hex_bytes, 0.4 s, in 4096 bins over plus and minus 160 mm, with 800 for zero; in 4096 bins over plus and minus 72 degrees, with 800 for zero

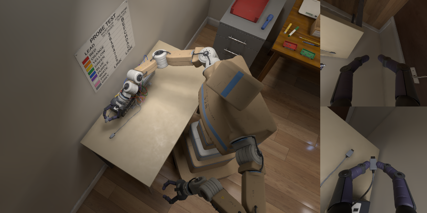R -336 1269 533, -62 54 -56, -75 -62 24, 12, tips 0 -15 145, 0 13 146. L 3 1224 108, -68 73 -4, 6 1 -100, 20, tips 0 18 146, 0 -18 147. Base. Camera 1389, -2 90 43, 100 2 0

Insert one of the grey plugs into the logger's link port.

7CF8CA64286C8673F3FFF80081C7E68007D97D9800800800800800800D85800800800800800800800800800
